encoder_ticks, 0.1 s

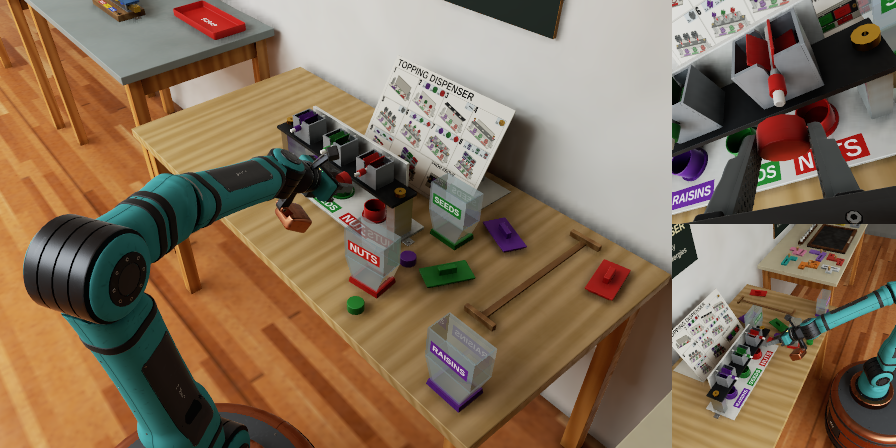R joints -35 -13 129 -62 19 -89, 588 283 165, 81 20 -55, 6 -96 -26, 39. Base. Camera -52 -683 1000, 41 65 -64, 82 -56 -4
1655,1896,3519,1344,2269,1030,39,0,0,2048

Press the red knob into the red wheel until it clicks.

1661,1904,3514,1330,2264,1039,29,0,0,2048
